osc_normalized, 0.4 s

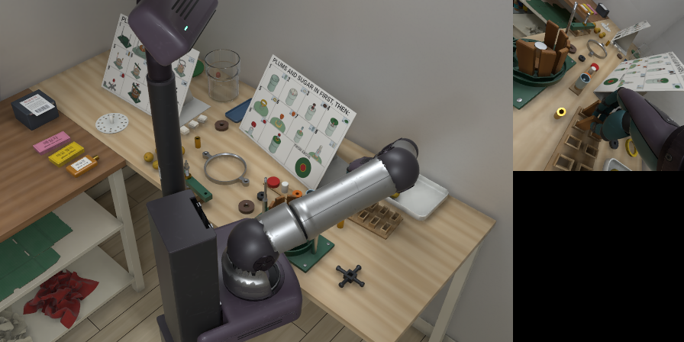R 544 285 111, 0 0 -100, -43 90 0, 7, tips 15 35 125, 21 57 125, 3 56 124, -10 40 66, -22 39 59. Base. Camera -295 -740 1391, 32 66 -68, 90 -43 1

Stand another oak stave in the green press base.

[-0.003, 0.001, 0.137, -0.001, 0.001, -0.007, 1.00, 0.000, 0.009, -0.003, 0.000, 0.000, 0.000, 0.000, 0.000, 0.000, 0.000, 0.000, 0.000, 0.000, 0.000, 0.000, 0.000, 0.000, 0.000]
